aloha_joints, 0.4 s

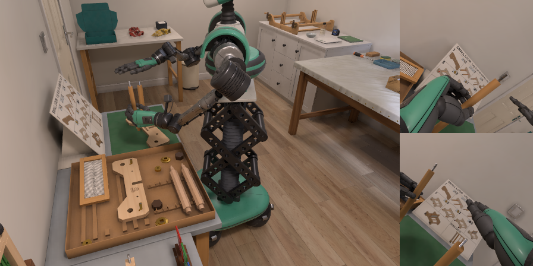R joints 50 23 -62 124 11 -68 46, 444 103 236, 39 27 -88, 72 51 47, 29, tips 56 104 74, 27 143 97, 5 153 102, -18 145 98, -39 121 88. L joints 55 100 -102 127 -92 -46 -111, 404 291 208, 57 -82 -1, -82 -57 -1, 12, tips 15 -34 124, 21 -60 126, 4 -61 125, -12 -59 121, -28 -58 109. Torso joints 296. Base. Camera 22 1311 750, 8 -84 -54, -100 -10 0
[0.967, 1.749, -1.781, 2.220, -1.604, -0.811, -1.946, 0.12, 0.015, -0.034, 0.124, 0.021, -0.060, 0.126, 0.004, -0.061, 0.125, -0.012, -0.059, 0.121, -0.028, -0.058, 0.109, 0.870, 0.407, -1.088, 2.164, 0.195, -1.194, 0.800, 0.30, 0.056, 0.104, 0.074, 0.027, 0.143, 0.097, 0.005, 0.153, 0.102, -0.018, 0.145, 0.098, -0.039, 0.121, 0.088, 0.296, 0.000, 0.000, 0.000]

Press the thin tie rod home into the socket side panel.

[0.867, 1.660, -1.878, 2.403, -1.498, -0.986, -2.282, 0.00, 0.016, -0.058, 0.114, 0.020, -0.045, 0.120, 0.004, -0.056, 0.123, -0.012, -0.056, 0.120, -0.028, -0.058, 0.109, 0.870, 0.407, -1.088, 2.163, 0.195, -1.193, 0.800, 0.30, 0.056, 0.104, 0.074, 0.027, 0.143, 0.097, 0.005, 0.153, 0.102, -0.018, 0.144, 0.097, -0.040, 0.123, 0.085, 0.296, 0.000, 0.000, 0.000]
